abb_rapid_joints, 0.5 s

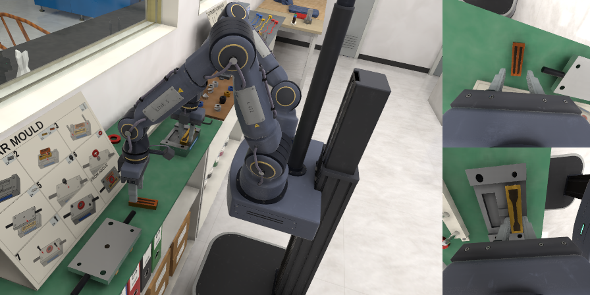R joints 0 49 45 111 -57 62 -11, 368 -4 47, 0 0 -100, -100 -1 0, 26. L joints -3 21 -23 113 -16 42 4, 392 328 49, 0 0 -100, -19 98 0, 46. Torso joints 509. Base. Camera 45 984 724, 16 -81 -56, -95 -27 13
T_ROB_R: MoveAbsJ [-0.4,49.0,44.6,111.0,-57.0,62.0,-10.8], vmax, fine, tool0;
T_ROB_R: g_MoveTo 25.7;
T_ROB_L: MoveAbsJ [-2.8,21.4,-23.0,113.0,-16.2,41.8,4.2], vmax, fine, tool0;
T_ROB_L: g_MoveTo 46.1;
Set_torso [508.7];
Set_base [0.0,0.0,0.0];

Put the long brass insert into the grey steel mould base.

T_ROB_R: MoveAbsJ [-0.7,50.0,43.5,111.2,-58.2,61.0,-10.0], vmax, fine, tool0;
T_ROB_R: g_MoveTo 0.0;
Set_base [0.0,-0.2,0.0];
